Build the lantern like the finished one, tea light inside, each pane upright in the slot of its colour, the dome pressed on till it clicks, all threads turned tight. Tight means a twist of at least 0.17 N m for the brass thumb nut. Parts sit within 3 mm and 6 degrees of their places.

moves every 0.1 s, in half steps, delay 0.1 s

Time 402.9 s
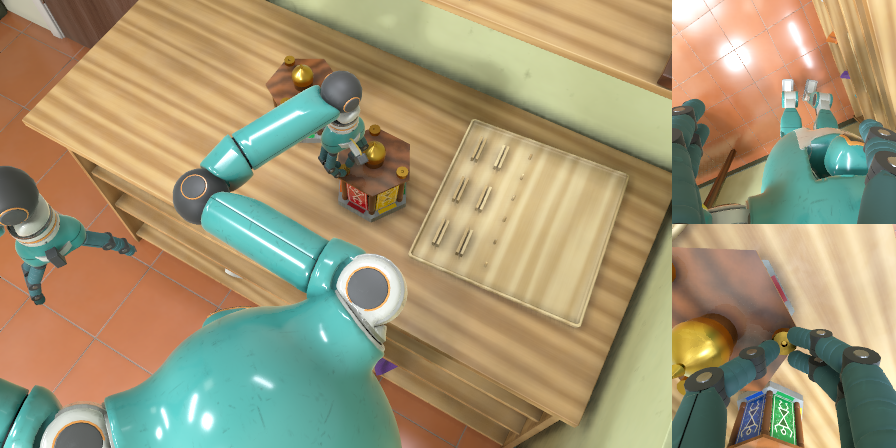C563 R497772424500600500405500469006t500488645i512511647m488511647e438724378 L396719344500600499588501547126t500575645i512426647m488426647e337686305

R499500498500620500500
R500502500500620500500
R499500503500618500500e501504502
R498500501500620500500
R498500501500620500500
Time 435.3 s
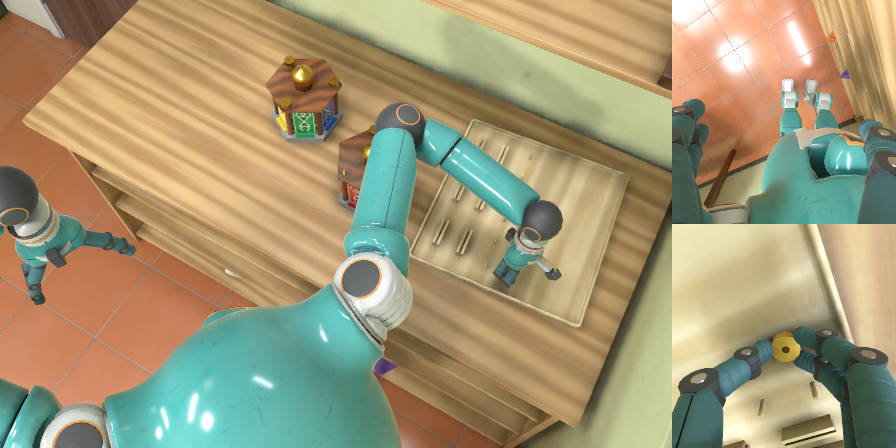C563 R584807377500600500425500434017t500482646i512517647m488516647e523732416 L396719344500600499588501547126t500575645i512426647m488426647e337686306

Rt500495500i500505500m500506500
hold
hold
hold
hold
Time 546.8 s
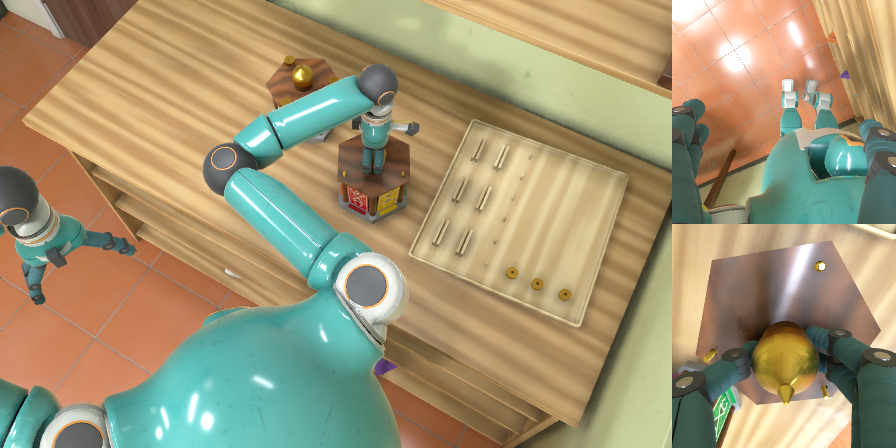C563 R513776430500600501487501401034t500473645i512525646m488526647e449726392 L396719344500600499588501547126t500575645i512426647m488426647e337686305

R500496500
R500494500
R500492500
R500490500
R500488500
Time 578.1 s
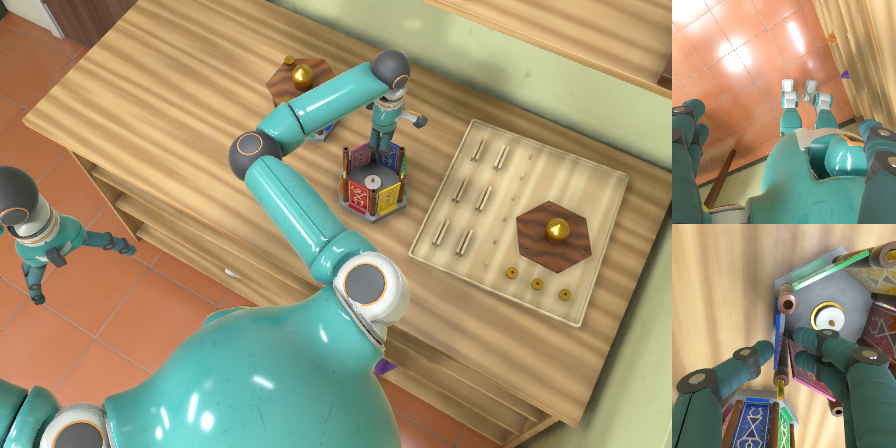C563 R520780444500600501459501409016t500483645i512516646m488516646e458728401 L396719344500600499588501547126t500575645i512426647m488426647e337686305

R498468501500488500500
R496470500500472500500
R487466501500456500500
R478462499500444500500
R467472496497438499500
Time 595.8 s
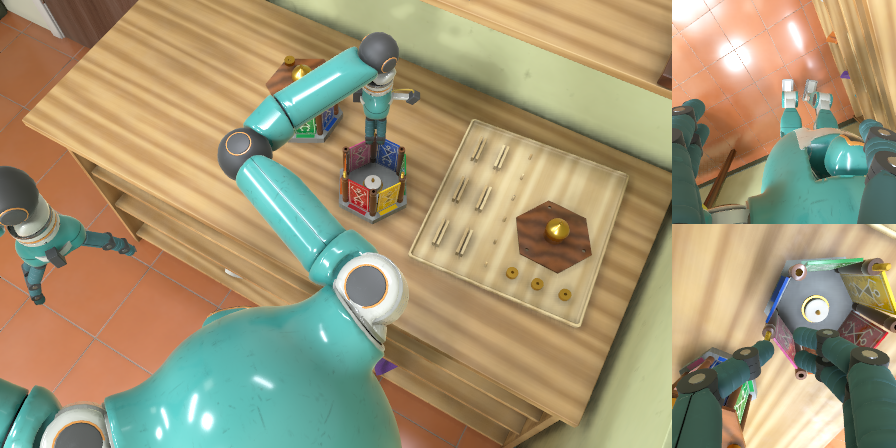C563 R517772444500600500477500403016t500483645i512516646m488516646e457724400 L396719344500600499588501547126t500575645i512426647m488426647e337686305

R526536501500556500500
R517530502500540500500
R507526500502520499500
R502528499
R499526498500500500500
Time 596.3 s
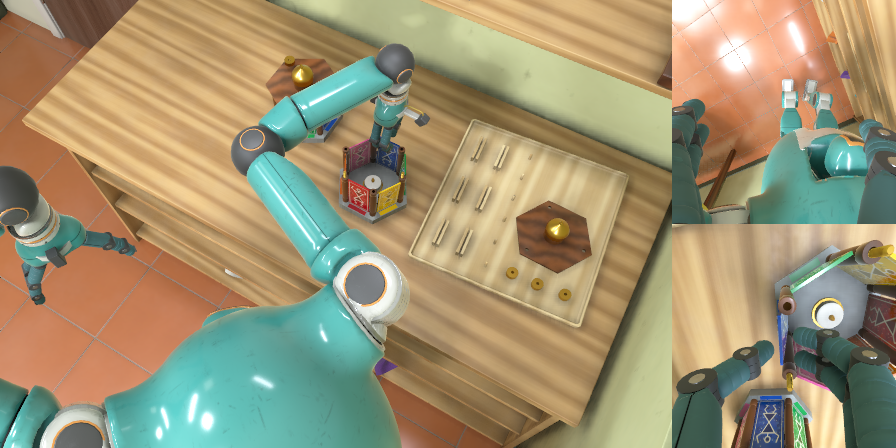C563 R521781444500600501448501415016t500483645i512516646m488516646e460729401 L396719344500600499588501547126t500575645i512426647m488426647e337686305

R499518498
R499510498
R498506497
R498502497
R498500497
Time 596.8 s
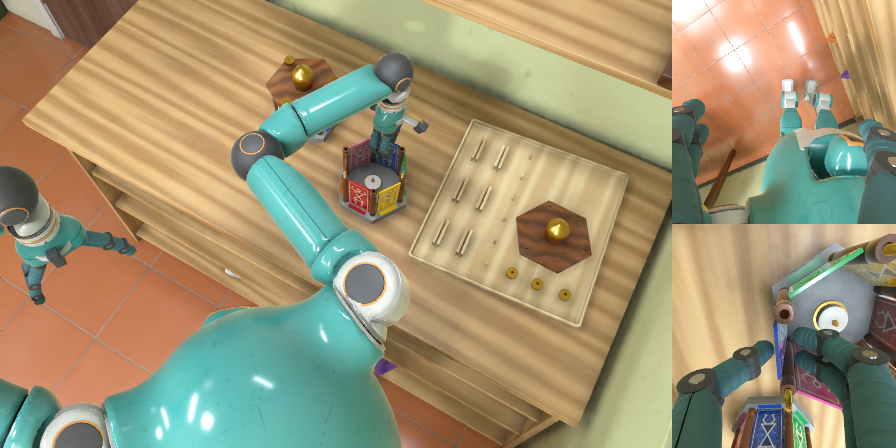C563 R521784443500600501448501415016t500483645i512516646m488516646e459730401 L396719344500600499588501547126t500575645i512426647m488426647e337686305

R498500497
hold
R497500499
R497500499
R499500498
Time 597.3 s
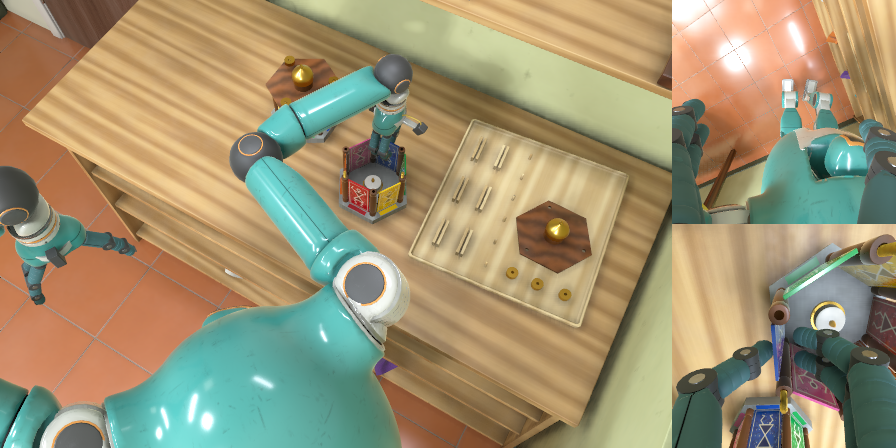C563 R520784443500600501448501415016t500483645i512516646m488516646e458730401 L396719344500600499588501547126t500575645i512426647m488426647e337686305

hold
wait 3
R499500498
hold
hold
hold
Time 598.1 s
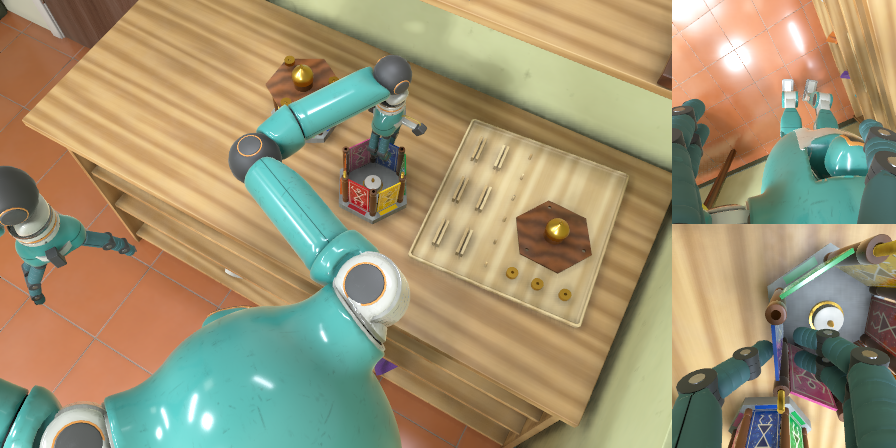C563 R520784442500600501448500415016t500483645i512516646m488516646e458730400 L396719344500600499588501547126t500575645i512426647m488426647e337686305

hold
R499500498
hold
hold
hold
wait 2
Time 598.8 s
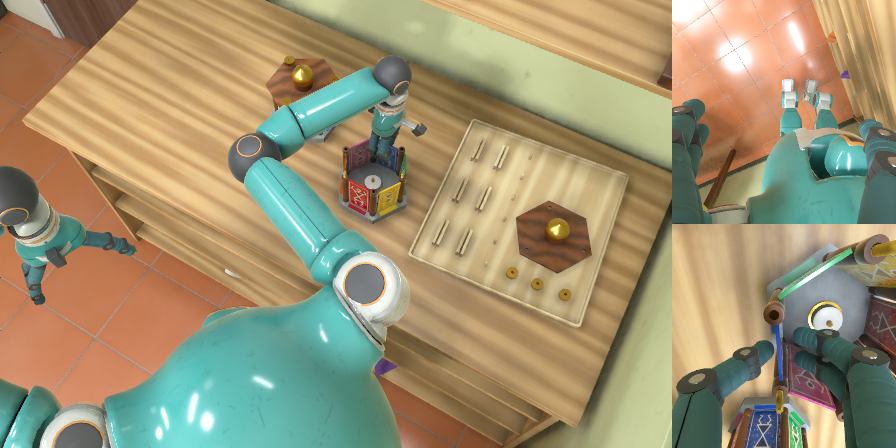C563 R520784442500600501448501415016t500483645i512516646m488516646e458730400 L396719344500600499588501547126t500575645i512426647m488426647e337686305

hold
hold
hold
hold
hold
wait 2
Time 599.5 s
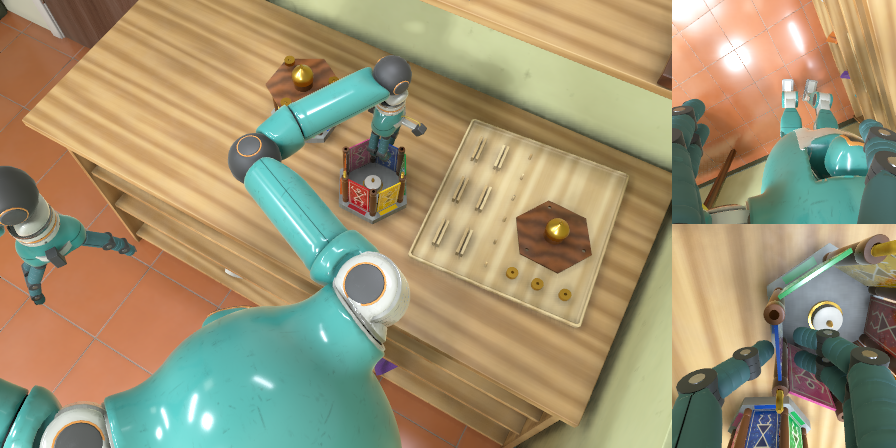C563 R520784442500600501448500415016t500483645i512516646m488516646e458730400 L396719344500600499588501547126t500575645i512426647m488426647e337686305

hold
R500494500
R500488500
R501478502
R501472502500502500500
R502472499500514500500
R505478493500530500500
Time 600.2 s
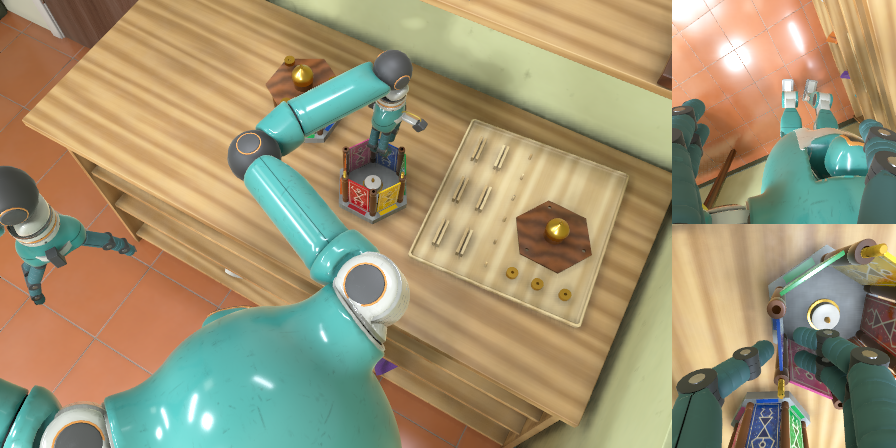C563 R520779442500600501446501416016t500483645i512516646m488516646e458727401 L396719344500600499588501547126t500575645i512426647m488426647e337686305

R512482481500550500500
R519482473500564500500
R520488467500570500500
R521498465500570500500
R522510466500570500500
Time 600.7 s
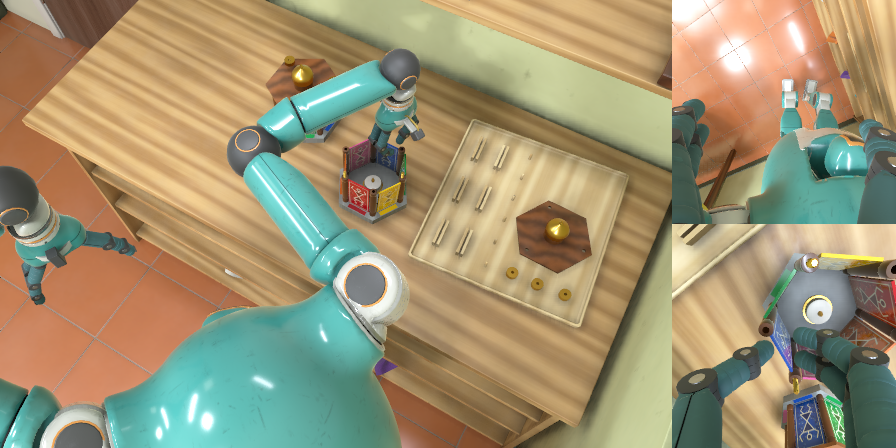C563 R525775435500600501408501460016t500483645i512516646m488516646e458726401 L396719344500600499588501547126t500575645i512426647m488426647e337686305

R521516469498568501500
R516516477498554501500
R508516486499538498500
R503522494499520498500
R501526497
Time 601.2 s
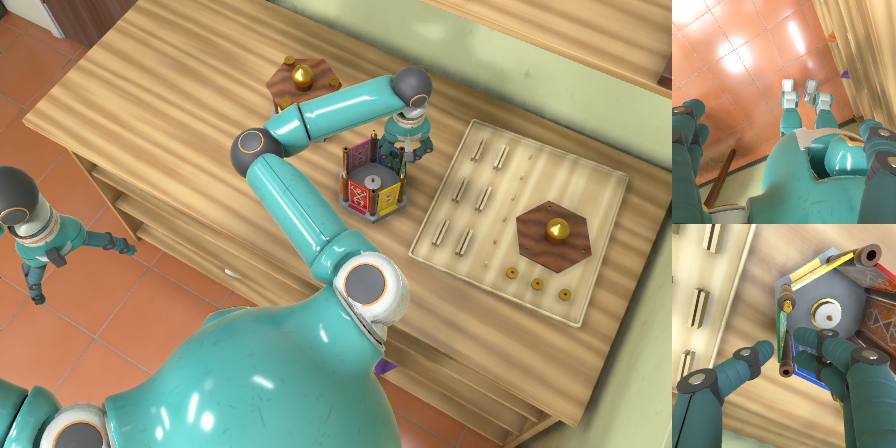C563 R528779430501600501400501502016t500483645i512516646m488516646e459730401 L396719344500600499588501547126t500575645i512426647m488426647e337686305

R500524500
R498520501
R496512500
R496504500
R496502500
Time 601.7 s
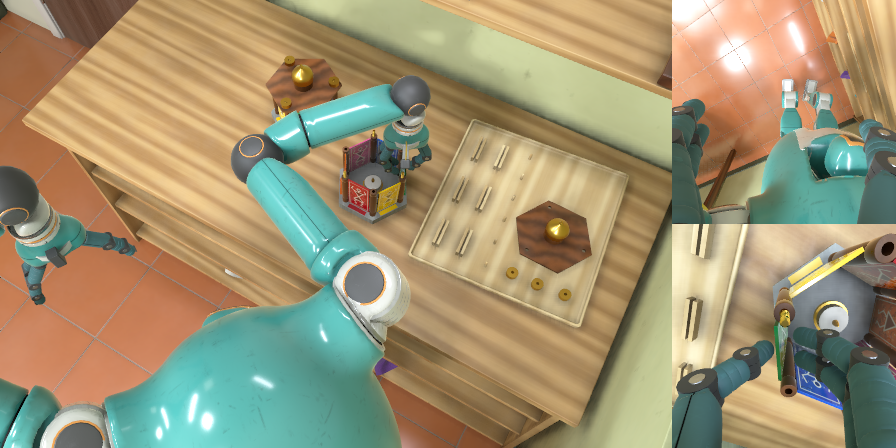C563 R528784430501600500400501503016t500483645i512516646m488516646e459732401 L396719344500600499588501547126t500575645i512426647m488426647e337686305

R496500500
hold
R497500499
R497500499
R498500501
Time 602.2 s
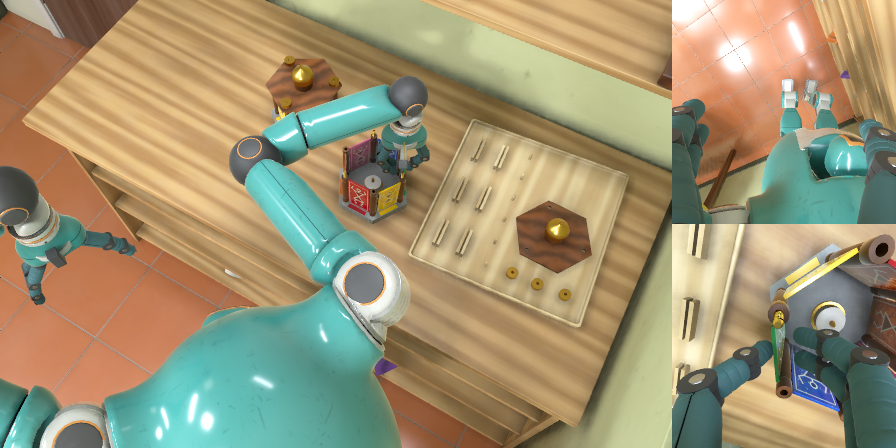C563 R527784430501600500400501503016t500483645i512516646m488516646e458732400 L396719344500600499588501547126t500575645i512426647m488426647e337686305

hold
hold
R500500500
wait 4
R498500501
hold
hold
R499500498
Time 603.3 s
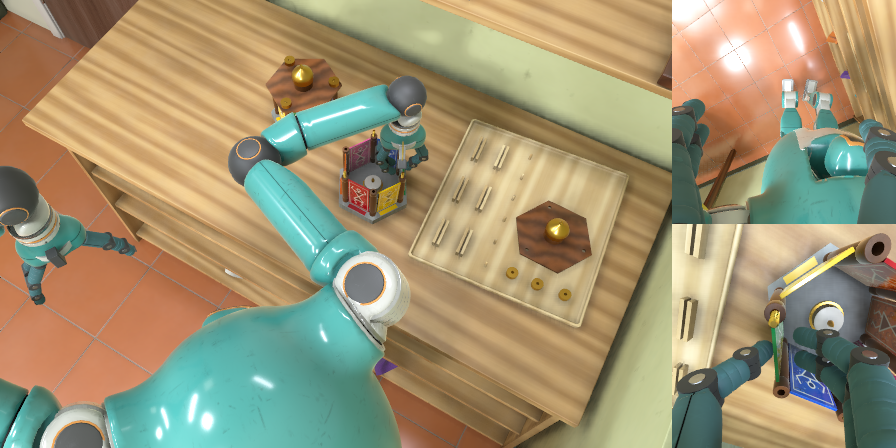C563 R527784430501600500400501503016t500483645i512516646m488516646e458732400 L396719344500600499588501547126t500575645i512426647m488426647e337686305

hold
hold
R498500501
hold
hold
hold
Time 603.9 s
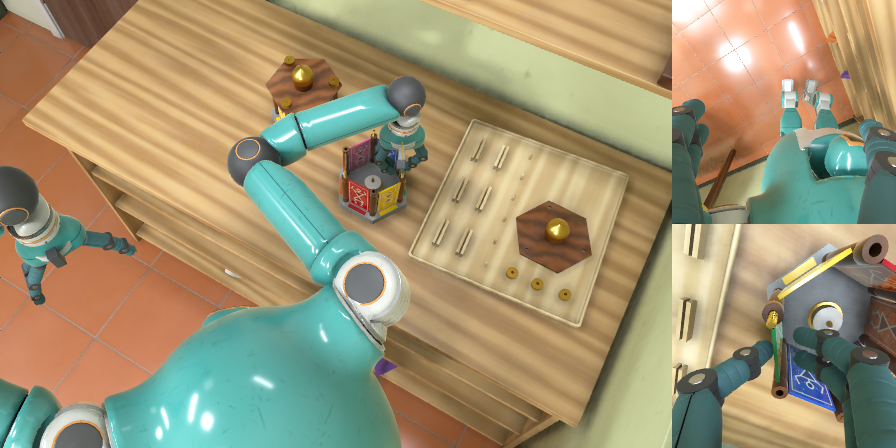C563 R526784430501600500400501503016t500483645i512516646m488516646e457732400 L396719344500600499588501547126t500575645i512426647m488426647e337686305

hold
hold
hold
hold
hold
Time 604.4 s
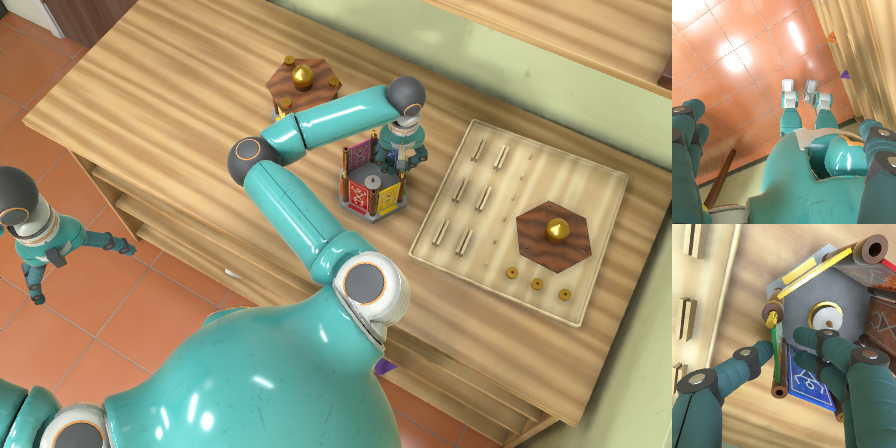C563 R526784430501600500400501503016t500483645i512516646m488516646e457732400 L396719344500600499588501547126t500575645i512426647m488426647e337686305

hold
hold
hold
hold
hold
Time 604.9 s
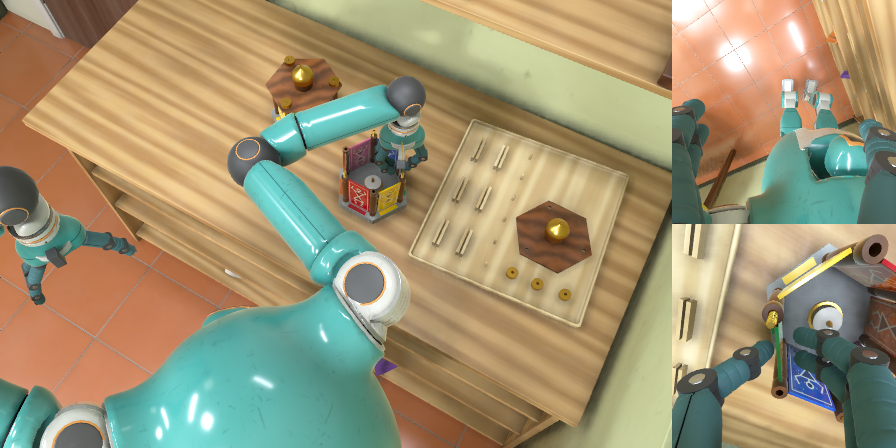C563 R526784430501600500400501503016t500483645i512516646m488516646e457732400 L396719344500600499588501547126t500575645i512426647m488426647e337686305

hold
hold
hold
hold
hold
